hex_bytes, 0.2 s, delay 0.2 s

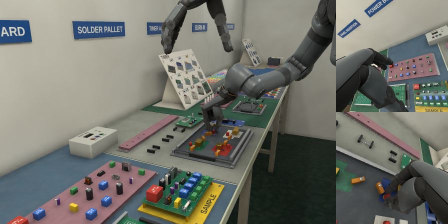R 166 366 971, 9 99 -6, -72 10 69, 0, tips 16 33 124, 24 54 125, 6 44 64, -13 42 57. L 60 38 566, 0 100 0, 100 0 -2, 96, tips 17 13 122, 29 -106 123, 6 -107 125, -18 -107 121. Base. Camera 401, 0 30 96, 100 1 0

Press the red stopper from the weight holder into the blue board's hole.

804804803800800800FFF800800800800800800800800800800800800800800800800800800000800800800800800800800800800800800800800800800
